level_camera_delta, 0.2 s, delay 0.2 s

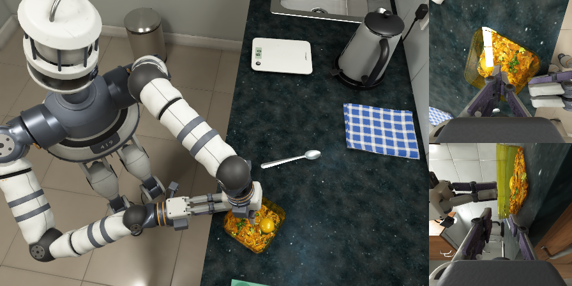R 26 814 293, 99 0 16, 0 100 0, 35. L 96 790 260, 25 97 -4, -96 25 16, 0. Camera 1766, 0 86 51, 100 0 0

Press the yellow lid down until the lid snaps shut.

R500500500 L500502500500500500500
